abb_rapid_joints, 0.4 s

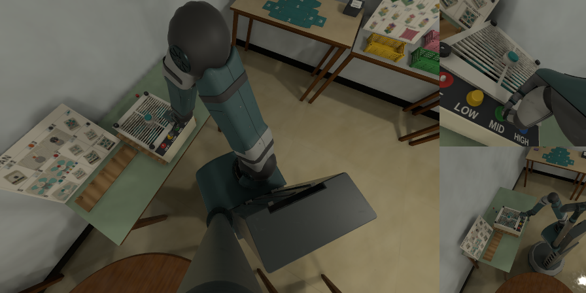R joints -29 28 135 -19 0, 444 232 881, 0 0 -100, 87 49 0, 0, tips 17 36 122, 18 51 125, 7 45 63. Torso joints 648. Base. Camera -8 152 1573, 34 -13 -93, -37 -93 0
MoveAbsJ [-29.2,27.5,134.7,-19.4,0.1], vmax, fine, tool0;
g_MoveTo 0.0;
Set_thumb [16.5,36.4,122.0];
Set_index [17.7,50.8,124.7];
Set_middle [6.6,44.9,62.6];
Set_torso [647.6];
Set_base [0.0,0.0,0.0];

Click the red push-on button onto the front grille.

MoveAbsJ [-29.2,26.3,135.1,-18.4,0.1], vmax, fine, tool0;
Set_thumb [15.2,35.6,123.6];
Set_index [17.0,47.9,124.0];
Set_middle [6.6,44.3,69.6];
